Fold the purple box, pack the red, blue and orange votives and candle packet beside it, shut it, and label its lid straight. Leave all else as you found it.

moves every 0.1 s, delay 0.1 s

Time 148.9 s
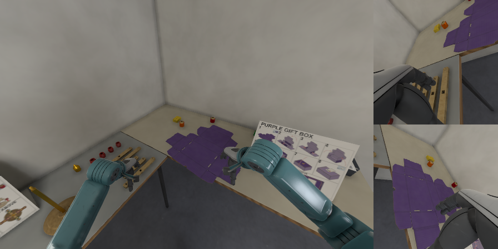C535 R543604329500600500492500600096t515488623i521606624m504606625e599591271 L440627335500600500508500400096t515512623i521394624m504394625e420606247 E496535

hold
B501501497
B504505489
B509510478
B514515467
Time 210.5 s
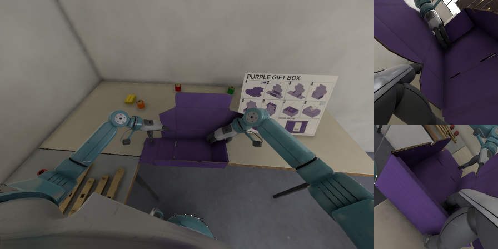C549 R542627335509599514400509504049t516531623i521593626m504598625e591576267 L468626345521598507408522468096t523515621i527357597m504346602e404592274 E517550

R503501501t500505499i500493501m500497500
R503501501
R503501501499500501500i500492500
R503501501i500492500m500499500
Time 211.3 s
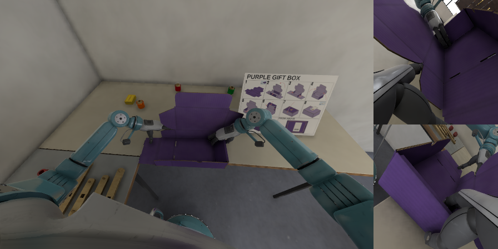C549 R544627335507599513400506504042t516535623i521589626m504594625e592576266 L468626345521598507408522468096t523515621i527357597m504346602e404592274 E517550

R500501500500500501500
R500501501500500501500
R500501501500500502500
R499501501
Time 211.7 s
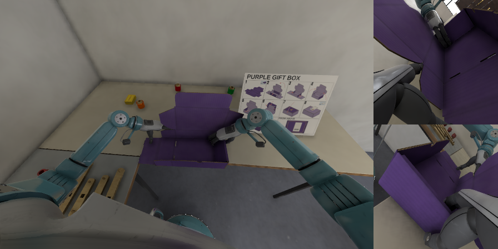C549 R544627335505599514400504504042t516534623i521590626m504594625e592577266 L468626345521598507408522469096t523515621i527357597m504346602e404592273 E517550

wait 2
R500501501
hold
R501501501499500499500
hold
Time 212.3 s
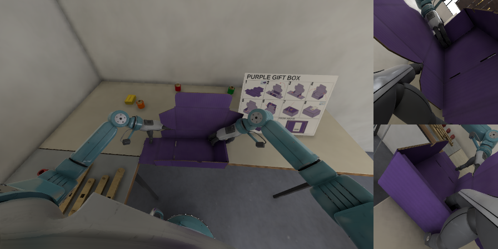C549 R544627335504599514400503504042t516534623i521589626m504594625e592577266 L468626345521598507408522469096t523515621i527357597m504346602e404592274 E517550

R501501501500500498500
R500501501500500498500
R499501501500500497500
R497501501500500497500
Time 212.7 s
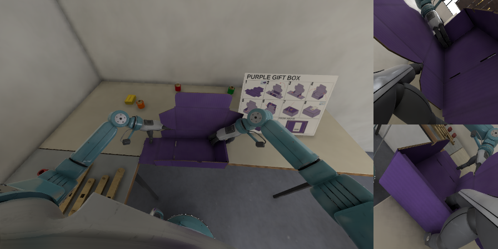C549 R544627335506599514400506504042t516534623i521589626m504594625e592576266 L468626345521597507408522469096t523515621i527357597m504346602e404592274 E517550

R496502501499500496500
R496502501499500496500i500498500
R497503501499500496500
R497504501500500496500t500501500m500499500
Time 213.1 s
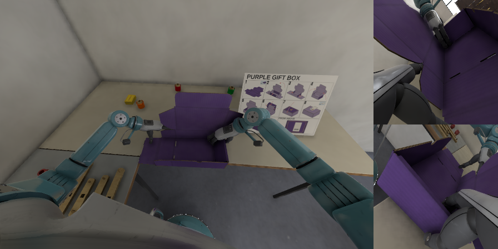C549 R543627335511599513401510504041t516534623i521586626m504594625e591576268 L468626345521598507408522468096t523515621i527357597m504346602e404592274 E517550

hold
Rt500503500i499500500
Rt500505499i500499500m500498500
Rt500506499
Rt500507498i500497500m500497500
